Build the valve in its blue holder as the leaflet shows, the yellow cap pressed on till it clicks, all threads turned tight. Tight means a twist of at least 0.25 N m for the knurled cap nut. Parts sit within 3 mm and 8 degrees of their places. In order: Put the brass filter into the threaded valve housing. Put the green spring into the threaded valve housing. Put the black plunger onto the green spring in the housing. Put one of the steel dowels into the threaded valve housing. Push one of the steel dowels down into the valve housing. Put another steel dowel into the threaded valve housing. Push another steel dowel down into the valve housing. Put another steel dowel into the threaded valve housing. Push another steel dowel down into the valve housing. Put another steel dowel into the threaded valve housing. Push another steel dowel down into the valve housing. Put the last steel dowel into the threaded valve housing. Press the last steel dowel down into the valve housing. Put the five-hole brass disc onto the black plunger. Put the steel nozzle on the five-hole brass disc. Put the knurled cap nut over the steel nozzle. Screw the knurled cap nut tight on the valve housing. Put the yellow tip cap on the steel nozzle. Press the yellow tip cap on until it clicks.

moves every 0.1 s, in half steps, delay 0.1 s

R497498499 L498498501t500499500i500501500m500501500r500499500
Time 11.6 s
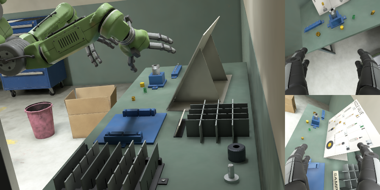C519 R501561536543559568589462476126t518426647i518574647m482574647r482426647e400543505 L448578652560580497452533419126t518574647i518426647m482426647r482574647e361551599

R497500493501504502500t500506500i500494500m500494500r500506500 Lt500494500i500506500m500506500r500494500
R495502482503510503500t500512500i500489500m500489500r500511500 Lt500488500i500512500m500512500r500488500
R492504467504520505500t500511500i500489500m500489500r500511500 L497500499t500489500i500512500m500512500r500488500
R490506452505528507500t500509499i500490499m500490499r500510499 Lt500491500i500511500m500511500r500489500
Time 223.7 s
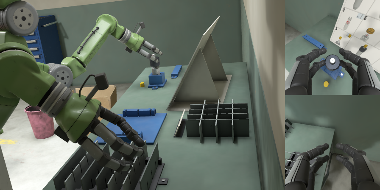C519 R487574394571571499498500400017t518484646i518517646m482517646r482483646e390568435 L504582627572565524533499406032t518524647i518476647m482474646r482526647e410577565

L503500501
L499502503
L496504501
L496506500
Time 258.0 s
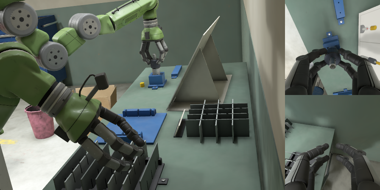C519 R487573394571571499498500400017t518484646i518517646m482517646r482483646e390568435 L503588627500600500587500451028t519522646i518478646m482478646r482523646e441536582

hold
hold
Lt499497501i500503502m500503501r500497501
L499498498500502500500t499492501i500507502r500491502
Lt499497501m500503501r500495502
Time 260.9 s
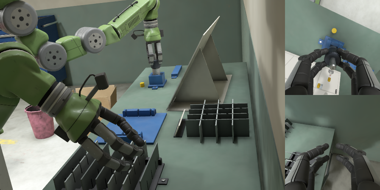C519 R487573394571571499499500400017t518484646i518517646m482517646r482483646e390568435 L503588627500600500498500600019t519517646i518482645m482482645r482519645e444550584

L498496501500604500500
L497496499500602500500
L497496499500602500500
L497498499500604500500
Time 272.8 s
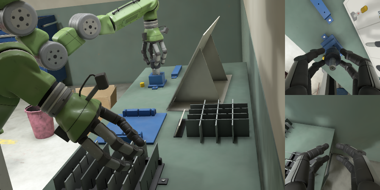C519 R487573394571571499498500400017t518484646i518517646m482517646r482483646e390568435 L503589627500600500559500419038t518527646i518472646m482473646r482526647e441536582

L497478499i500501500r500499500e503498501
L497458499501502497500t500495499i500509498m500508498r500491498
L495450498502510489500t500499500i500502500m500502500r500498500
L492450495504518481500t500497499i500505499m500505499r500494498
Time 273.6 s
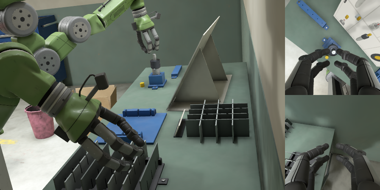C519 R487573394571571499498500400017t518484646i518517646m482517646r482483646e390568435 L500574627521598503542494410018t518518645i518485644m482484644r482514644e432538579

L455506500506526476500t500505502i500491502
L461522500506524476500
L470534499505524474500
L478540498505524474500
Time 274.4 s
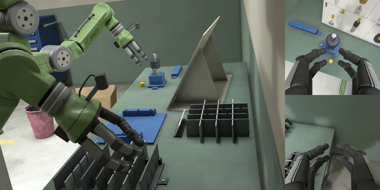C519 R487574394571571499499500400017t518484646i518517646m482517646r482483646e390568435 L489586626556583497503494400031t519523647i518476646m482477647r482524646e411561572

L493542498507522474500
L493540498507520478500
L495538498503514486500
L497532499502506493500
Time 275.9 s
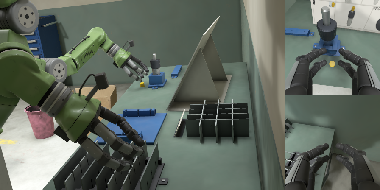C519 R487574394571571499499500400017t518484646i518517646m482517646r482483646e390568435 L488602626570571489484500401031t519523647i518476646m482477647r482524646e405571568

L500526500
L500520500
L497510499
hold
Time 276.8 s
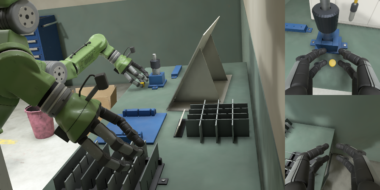C519 R487574394571571499498500400017t518484646i518517646m482517646r482483646e390568435 L488608626570570489484500401027t519521647i518478646m482479647r482522646e405574568

Lt500495500i500504500m500505500r500496500
Lt500495500i500504500m500505500r500496500
Lt500495500i500504500m500505500r500496500
Lt500495500i500504500m500505500r500496500
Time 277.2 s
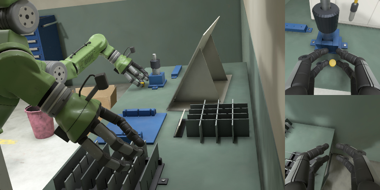C519 R487574394571571499498500400017t518484646i518517646m482517646r482483646e390568435 L488608626570570489484500401016t519515647i518482646m482484647r482518646e405574568

Lt500495500i500504501m500501500r500501500
Lt500499500i500504501
Lt500500499i500505500m500500499r500500499
Li500506499
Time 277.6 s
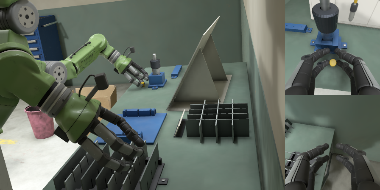C519 R487574394571571499498500400017t518484646i518517646m482517646r482483646e390568435 L488608626570570489484500401009t519512647i518487647m482485647r482519647e405574568

Li500506500r500499500
Li500505500r500500501
Li500505500r500501500
Lt500496499i500504498m500506498r500495498
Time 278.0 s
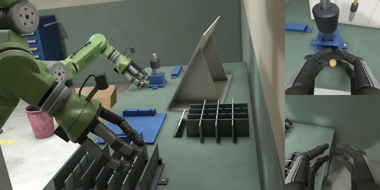C519 R487574394571571499498500400017t518484646i518517646m482517646r482483646e390568435 L488608626570570489484500401004t519513647i518493647m482485647r482519647e405574568

Lt500493497i500508495m500511496r500489496
Lt500489495i500513492m500516493r500483494
Lt500489495r500484494
Li500508495m500515494
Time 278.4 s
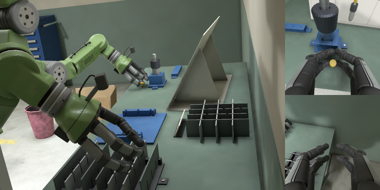C519 R487574394571571499498500400017t518484646i518517646m482517646r482483646e390568435 L488608625570570489484500401000t519512646i518500643m482487646r482517646e405574568

Lt500493497i500504498m500511496r500489496
Lt500498499i500496501m500503499r500497499
Lt500499499i500496502
Lt500497498i500499500m500506498r500494498
Lt500491497i500507497m500512496r500487496
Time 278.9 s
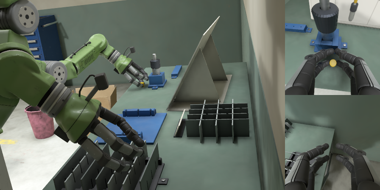C519 R487574394571571499498500400017t518484646i518517646m482517646r482483646e390568435 L488608626570570489484500401000t519512646i518497644m482486646r482518646e405574568

Lt500489496i500511495m500516494r500484494
Lm500515494
hold
Lt500496498i500499500m500506498r500494498
Lt500499499i500496501m500503499r500497499
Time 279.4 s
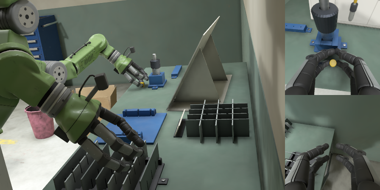C519 R487574394571571499498500400017t518484646i518517646m482517646r482483646e390568435 L488608625570570489484500401000t518511646i518500643m482487646r482517646e405574568

hold
Lt500494498i500503499m500509497r500490497
Lt500489495i500510495m500515493r500484494
Lt500488495i500511495
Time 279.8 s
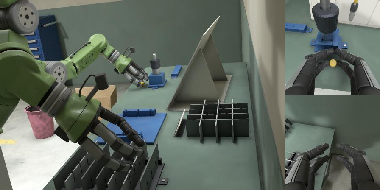C519 R487574394571571499499500400017t518484646i518517646m482517646r482483646e390568435 L488608626570570489484500401000t518512646i518498644m482486646r482517646e405574568

hold
Lt500493497i500503498m500511496r500489496
Lt500499499i500495502m500503499r500497499
hold
Lt500497498i500499500m500505498r500494498
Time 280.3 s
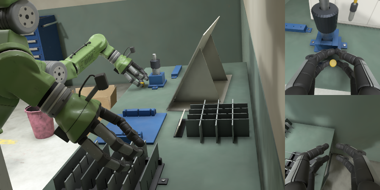C519 R487574394571571499498500400017t518484646i518517646m482517646r482483646e390568435 L488608626570570489484500401000t518512646i518499643m482487646r482517646e405574568

Lt500492497i500507497m500512496r500487496
Lt500489496i500511495m500515494r500484494
Lt500489496
hold
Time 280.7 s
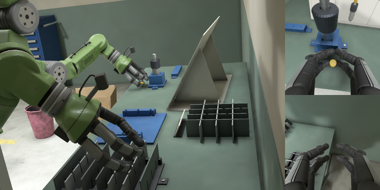C519 R487574394571571499498500400017t518484646i518517646m482517646r482483646e390568435 L488608625570570489484500401000t518512646i518500643m482487646r482517646e405574568

Lt500497499i500498501m500506498r500494498
Lt500499499i500495502m500503499r500497499
hold
Lt500496499i500500499m500506498r500494498
Lt500491496i500508496m500512495r500487495
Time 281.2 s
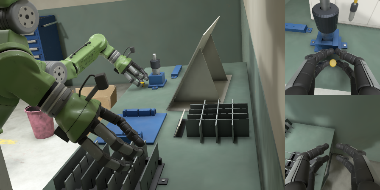C519 R487574394571571499499500400017t518484646i518517646m482517646r482483646e390568435 L488608626570570489484500401000t518513646i518496644m482486646r482518646e405574568

Lt500488495i500512494m500515493r500484494
Li500510496m500515494
Lt500489496
L499490503t500497499i500498501m500505499r500494499
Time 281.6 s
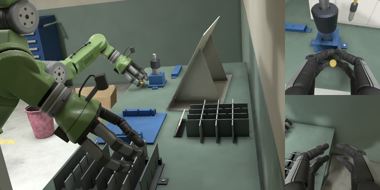C519 R487574394571571499498500400017t518484646i518517646m482517646r482483646e390568435 L488608625570570489484500401000t518512646i518500642m482487646r482517646e405574568

L499476503t500499499i500495502m500503499r500497499
L498458501500496500500r500497499
L498440501500488500500t500494498i500503499m500509497r500491497
L501424502500482500500t500490496i500510495m500516493r500484494
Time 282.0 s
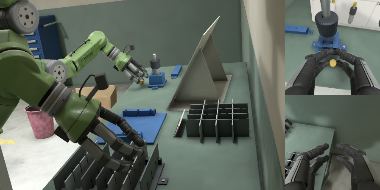C519 R487574394571571499498500400017t518484646i518517646m482517646r482483646e390568435 L488603626570571490485500401000t518512646i518497644m482486646r482518646e405572568

L503412503500476500500t500491496i500511494
L508406510500474500500t500499500i500501500m500506498r500494498
L514408520500474500500t500501501i500498501m500503499r500496499
L528418523500474500500t500501500
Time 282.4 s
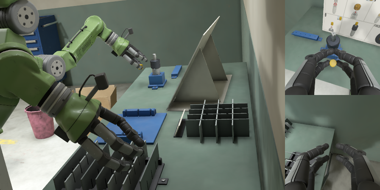C519 R487574394571571499498500400017t518484646i518517646m482517646r482483646e390568435 L490585628571571502502500400000t518509645i518497644m482487646r482517646e405567566

L547428521500472500500r500496499
L563448508500472500500t500496498i500505497m500510496r500490496
L573474494500474500500t500492497i500511494m500516494r500484494
L566494488502480499500t500491496i500512494m500516493
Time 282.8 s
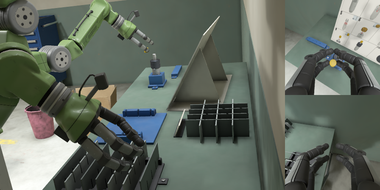C519 R487573394571571499498500400017t518484646i518517646m482517646r482483646e390568435 L500570632569571516523500403000t518510645i518496645m482486646r482517646e412560570

L547504488502488499500t500499500i500502500m500506498r500494498
L525506493501494497500t500502501i500498501m500503499r500497499
L507504495
L499500498500498500500r500496499
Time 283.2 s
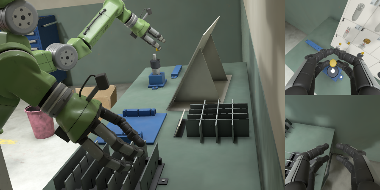C519 R488574394571571499498500400017t518484646i518517646m482517646r482483646e390568435 L511570630567571523533500406000t518510645i518496645m482486646r482518646e417560569

Lt500496498i500506497m500509496r500490497
Lt500491496i500512494m500515493r500484494
Lt500491496i500512494m500516493
Lt500496498i500505497m500510496r500489496
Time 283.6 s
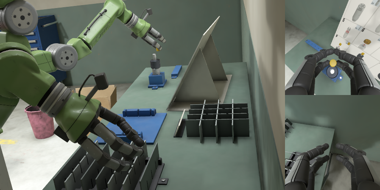C519 R487573394571571499498500400017t518484646i518517646m482517646r482483646e390568435 L511570630566571524534500406000t518509645i518497644m482487646r482517646e417560569

Lt500502501i500498501m500503500r500496499
Lt500502500
Lt500501500r500496499
Lt500498499i500503499m500508497r500493498
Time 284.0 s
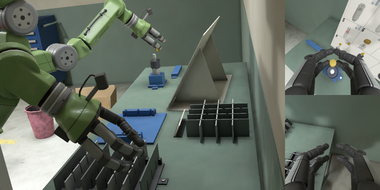C519 R487574394571571499498500400017t518484646i518517646m482517646r482483646e390568435 L511570630566571524534500406000t518511645i518496644m482486646r482517646e417560569

Lt500493497i500509496m500514494r500487495
Lt500491497i500511495m500516493r500484494
Lt500496498i500506497m500510496r500489496
Lt500501501i500498501m500503499r500496499
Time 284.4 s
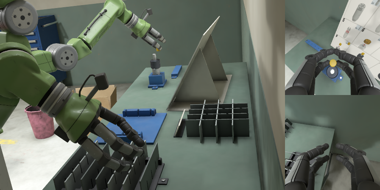C519 R487574394571571499498500400017t518484646i518517646m482517646r482483646e390568435 L511570630566571524534500406000t518509645i518497644m482487646r482517646e417560569

hold
Lt500501500
Lt500498499i500502499m500507498r500494498
Lt500494497i500509496m500513495r500487495
Lt500491496i500512494m500516493r500484494
Lt500495498i500507496m500512495r500488495
Lt500501501i500498501m500503499r500497499
hold
Lt500501500r500496499
Lt500498499i500503499m500507498r500493498
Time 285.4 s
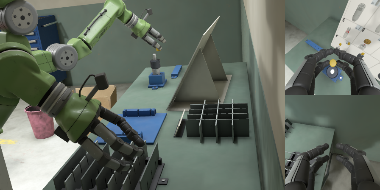C519 R487574394571571499498500400017t518484646i518517646m482517646r482483646e390568435 L511570630566571524534500406000t518510646i518495645m482486646r482518646e417560569

Lt500493497i500509495m500513495r500486495
Lt500492496i500512493m500516493r500484493
Lt500495498i500508496m500513495r500487496
Lt500502501i500498501m500503499r500497499
hold
Lt500501500
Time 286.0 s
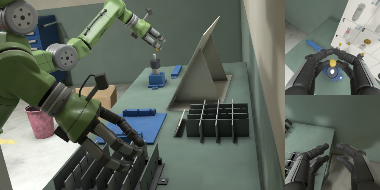C519 R487574394571571499498500400017t518484646i518517646m482517646r482483646e390568435 L511570630566571524534500406000t518509645i518497644m482487646r482517646e417560569

Lt500499499i500502499m500506498r500494498
Lt500494497i500508496m500512495r500488496
Lt500492496i500512494m500516493r500484494
Lt500494498i500508496m500513495r500487495
Lt500501501i500498501m500503499r500497499
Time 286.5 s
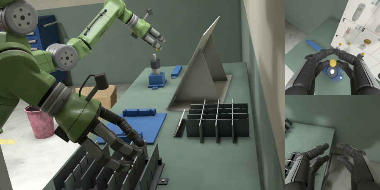C519 R487574394571571499498500400017t518484646i518517646m482517646r482483646e390568435 L511570630566571524534500406000t518509644i518497644m482487646r482517646e417560569

hold
Lt500501500
Lt500499499i500502499m500506498r500494498
Lt500494497i500508496m500512495r500488496
Lt500492496i500512494m500516493r500484494
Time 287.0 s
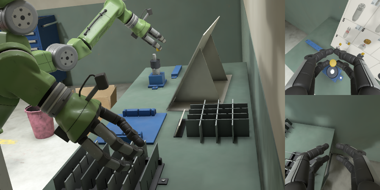C519 R487574394571571499498500400017t518484646i518517646m482517646r482483646e390568435 L511570630566571524534500406000t518510645i518496645m482486646r482518646e417560569

Lt500494498i500508496m500513495r500487495
Lt500501501i500499501m500503499r500496499
Lt500502501i500498501
L493498498
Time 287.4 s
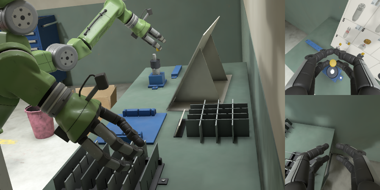C519 R487574394571571499498500400017t518484646i518517646m482517646r482483646e390568435 L511570630566571524534500406000t518510645i518496645m482486646r482517646e417560569

L481500495t500499499i500501499m500505498r500495498
L473502491t500494498i500508497m500512496r500489496
L475504490t500491496i500512494m500516493r500484494
L482506492t500493497i500510495m500514494r500486495
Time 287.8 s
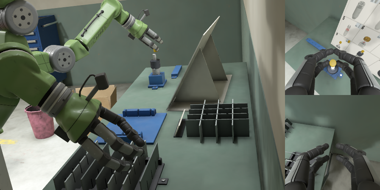C519 R487574394571571499498500400017t518484646i518517646m482517646r482483646e390568435 L507571629566571524534500406000t518509645i518497644m482487646r482517646e415561568

L490504497t500501500i500499500m500503499r500497499
Lt500502501i500498501e505526507
hold
Lt500499500i500501500m500505499r500495499
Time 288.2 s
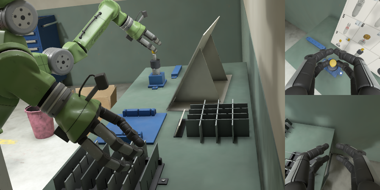C519 R487574394571571499498500400017t518484646i518517646m482517646r482483646e390568435 L506572628566571524534500406000t518510645i518495645m482486646r482518646e413563567

Lt500494497i500507496m500511495r500488496
Lt500491496i500512494m500516493r500484494
hold
Lt500499500i500502499m500507498r500492498
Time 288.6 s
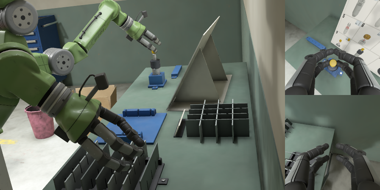C519 R487573394571571499498500400017t518484646i518517646m482517646r482483646e390568435 L506572628566571524534500406000t518509645i518497644m482487646r482517646e414563567

Lt500502501i500498501m500503499r500496499
hold
Lt500501500
L497498499t500497498i500504498m500508497r500492497
Lt500493496i500510495m500514494r500486494
Lt500492496i500512494m500516493r500484493
Lt500497499i500505498m500510497r500491497
L498500501t500501501i500498501m500504499r500497499
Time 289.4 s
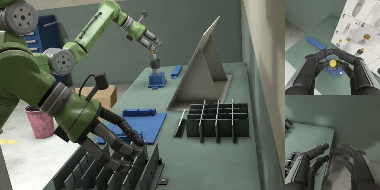C519 R487574394571571499499500400017t518484646i518517646m482517646r482483646e390568435 L506572628566571524534500406000t518509644i518497644m482487646r482516646e414563567

L498502501t500502501
L497504499
L497504499t500498499i500503499m500507497r500493498
L497504499t500493497i500509495m500513494r500487495
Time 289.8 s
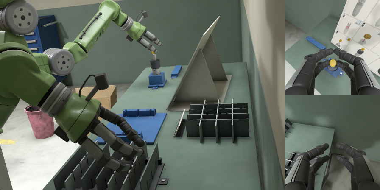C519 R487574394571571499499500400017t518484646i518517646m482517646r482483646e390568435 L506573628566571524534500406000t518511645i518495645m482486646r482518646e413563567

L497504499t500491496i500512494m500516493r500484494
L497508499t500496498i500506497m500510496r500489496
L498510501t500501501i500498501m500503499r500496499
L498512501t500502501
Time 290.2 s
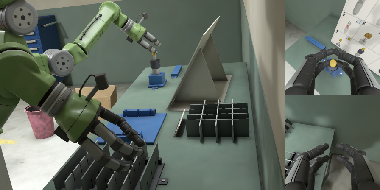C519 R487574394571571499498500400017t518484646i518517646m482517646r482483646e390568435 L506574628566571524534500406000t518509644i518497644m482487645r482517646e413564566

L497510499
L497506499t500498499i500503499m500507498r500493498
Lt500493497i500509495m500513495r500487495
Lt500491496i500512494m500516494r500484494
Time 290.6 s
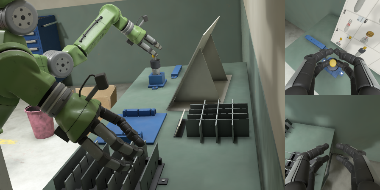C519 R487574394571571499498500400017t518484646i518517646m482517646r482483646e390568435 L506577628566571524534500406000t518511645i518495645m482486646r482517646e413565566

Lt500496498i500506497m500510496r500489496
Lt500502501i500498501m500503499r500497499
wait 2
Lt500497499i500503499m500508498r500492498
Lt500493497i500510495m500514495r500486495
Lt500491496i500512494m500516493r500484494
Lt500494497i500509496m500513495r500486495
Lt500501500i500498501m500503499r500497499
Lt500502500
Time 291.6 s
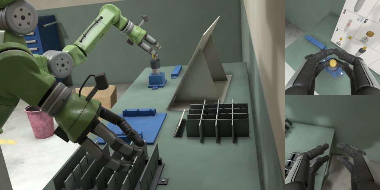C519 R487574394571571499498500400017t518484646i518517646m482517646r482483646e390568435 L506577628566571524534500406000t518509645i518497644m482487646r482517646e413565566

hold
Lt500499500i500501500m500505499r500495499
Lt500494498i500507497m500511496r500488496
Lt500491497i500512494m500516493r500484494
hold
Lt500501500i500501500m500505498r500495499
Lt500502500i500498500m500503499r500497499
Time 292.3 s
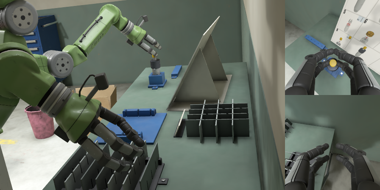C519 R487574394571571499498500400017t518484646i518517646m482517646r482483646e390568435 L506577628566571524534500406000t518509645i518497644m482487646r482517646e413565566

hold
Lt500503500i500495501m500501499r500498499
Lt500508501i500488502m500496500r500501500
Lt500511501i500483502m500492500r500504500
Lm500492501r500504501
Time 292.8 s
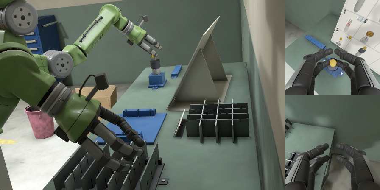C519 R487574394571571499498500400017t518484646i518517646m482517646r482483646e390568435 L506577628566571524534500406006t518514645i518492645m482485646r482518646e413565566

Lt500505501
hold
Lm500499500r500501500
hold
hold
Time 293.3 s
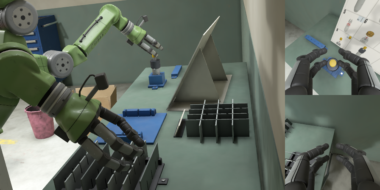C519 R487574394571571499498500400017t518484646i518517646m482517646r482483646e390568435 L506577628566571524534500406029t518523647i518478646m482477647r482522647e413565566

L497490497
L496480495
L497474497
L497474499
L497484499
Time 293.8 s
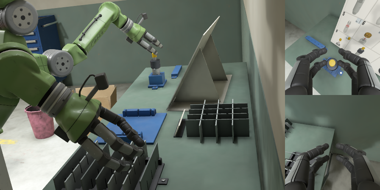C519 R487574394571571499498500400017t518484646i518517646m482517646r482483646e390568435 L505573627566571524534500406029t518523647i518478646m482477647r482522647e413564566

hold
hold
Lt500497500i500502500m500503500r500497500
Lt500495500i500505500m500505500r500494500
Lt500495500m500505500
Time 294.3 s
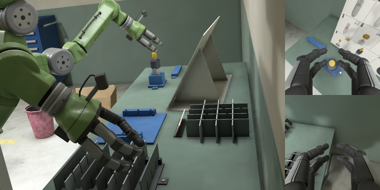C519 R487574394571571499498500400017t518484646i518517646m482517646r482483646e390568435 L505572627566571524534500406027t518521647i518478646m482478647r482521647e413563567

Lt500495500i500505500m500505500r500494500
Lt500495500i500505500m500505500r500494500
Lt500495500i500505500m500505500r500494500
Lt500495500i500505500m500505500r500494500
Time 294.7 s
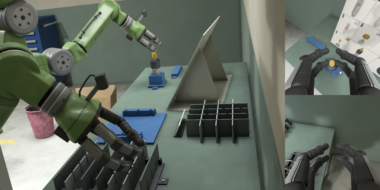C519 R487574394571571499498500400017t518484646i518517646m482517646r482483646e390568435 L505572627566571524534500406014t518515647i518485647m482485647r482514647e413563567

Lt500495500i500505500m500505500r500494500
Lt500495500i500505500m500505500r500494500
Lt500495500i500505500m500505500r500494500
Lt500495500i500505500m500505500
